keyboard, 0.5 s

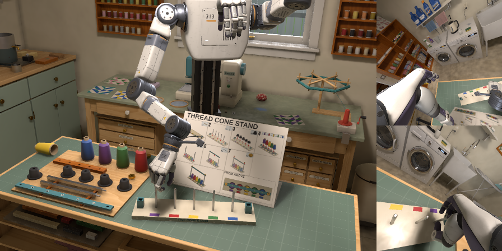R -65 744 1137, 0 100 -1, -51 -1 -86, 11, tips 17 28 106, 18 66 108, 6 44 74, -10 40 66, -21 39 60. L 120 206 1220, 0 100 0, -17 0 99, 96, tips 15 12 123, 21 -106 124, 4 -106 125, -13 -107 122, -28 -104 102. Base. Camera 840, 1 40 92, 100 -2 0

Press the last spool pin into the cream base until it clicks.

R> d1 f13 w1 x3 thumb 0 3 -1 index 0 -2 -1 middle 1 0 0 ring 0 0 -1 little 0 1 0
